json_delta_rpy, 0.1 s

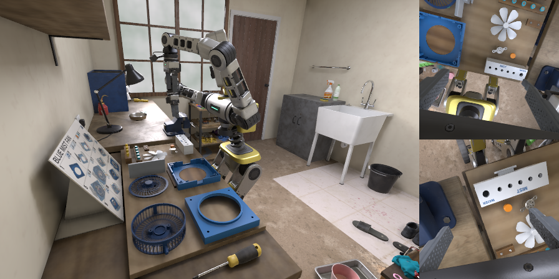R 275 -209 205, -5 19 -98, 8 98 18, 110. L 341 -19 393, 0 0 -100, 0 -100 0, 110. Base. Camera 590 959 514, -40 -84 -36, -91 42 3

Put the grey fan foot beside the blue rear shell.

{"right": {"position": {"x": -0.5, "y": 2.7, "z": -2.8}, "rotation": {"roll": -1.8, "pitch": -0.9, "yaw": 0.8}}}
